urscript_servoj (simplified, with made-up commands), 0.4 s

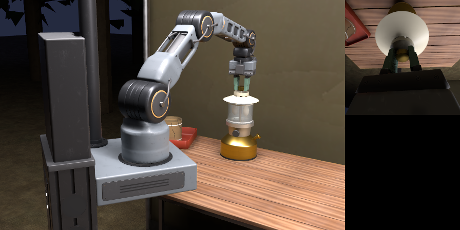R joints -31 44 62 -1 74 167, 553 299 284, 0 -1 -100, 70 -72 1, 28. Torso joints 526. Base. Camera -269 -1052 588, 35 90 -26, 93 -36 1
servoj([-0.5473, 0.7726, 1.0756, -0.0089, 1.2977, 2.9179])
rq_move(178)
set_torso([0.526])
set_base([0.000, 0.000, 0.0000])

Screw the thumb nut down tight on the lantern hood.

servoj([-0.5439, 0.7749, 1.0748, 0.0024, 1.2989, 2.9131])
rq_move(140)
set_base([0.000, 0.000, -0.0002])
